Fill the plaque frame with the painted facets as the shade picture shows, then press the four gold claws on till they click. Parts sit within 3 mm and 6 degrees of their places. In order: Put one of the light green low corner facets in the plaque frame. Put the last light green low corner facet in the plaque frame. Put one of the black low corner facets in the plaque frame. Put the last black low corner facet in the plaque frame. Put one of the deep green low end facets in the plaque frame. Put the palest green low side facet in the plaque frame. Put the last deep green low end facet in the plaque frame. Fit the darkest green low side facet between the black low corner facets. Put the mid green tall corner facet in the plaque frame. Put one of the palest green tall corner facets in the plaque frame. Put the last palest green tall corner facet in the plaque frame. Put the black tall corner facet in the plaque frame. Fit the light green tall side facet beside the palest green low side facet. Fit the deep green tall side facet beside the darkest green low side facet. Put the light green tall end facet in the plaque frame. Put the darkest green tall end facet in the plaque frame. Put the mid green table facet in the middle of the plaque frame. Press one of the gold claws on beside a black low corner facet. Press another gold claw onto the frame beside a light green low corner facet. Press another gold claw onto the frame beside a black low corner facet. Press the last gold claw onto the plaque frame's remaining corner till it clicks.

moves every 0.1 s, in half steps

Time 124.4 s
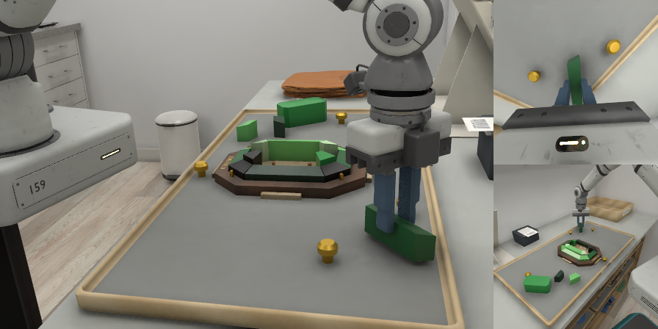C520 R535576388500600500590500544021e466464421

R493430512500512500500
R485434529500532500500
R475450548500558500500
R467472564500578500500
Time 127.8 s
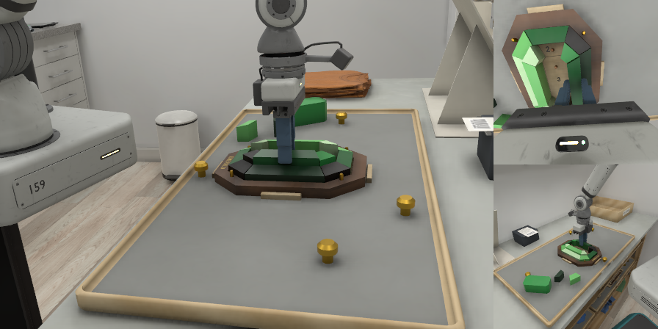C520 R507575443499600497476497403021e452442450

R499506498
hold
hold
R499500498500500500510
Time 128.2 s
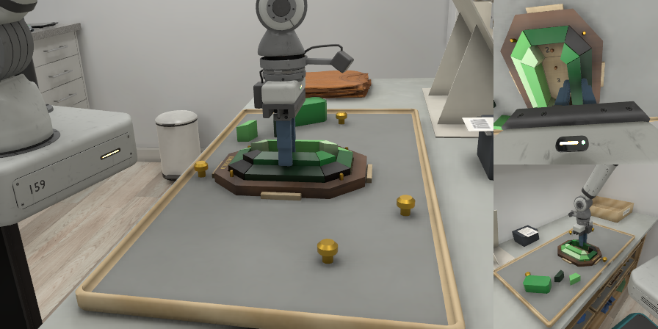C520 R507575442499600498476498403021e452442450

hold
hold
R498500501
hold
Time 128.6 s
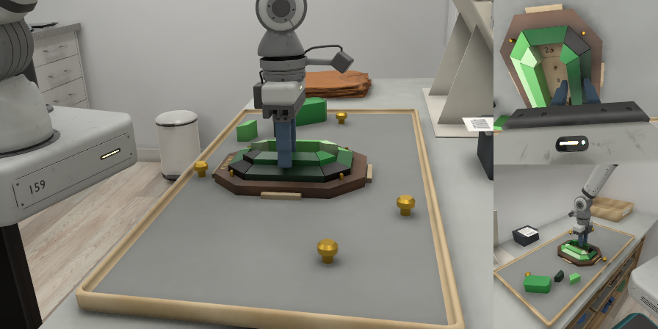C520 R507576442499600498475498403031e452443449

hold
hold
R500484500500500500505
R501470502
R499462511500494500500
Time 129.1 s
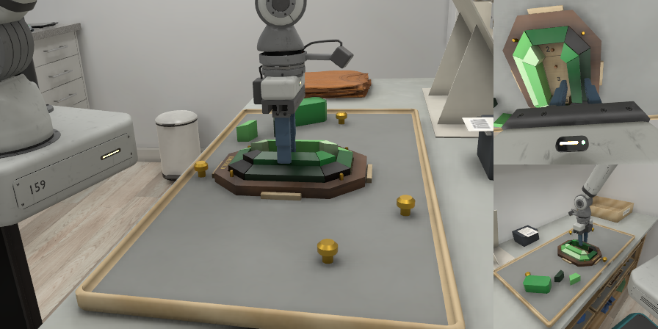C520 R507574442499600498476498403033e450441450

R495470528500484500500
R487480559501464502500
R478490590501446502500
R473496610501436502500
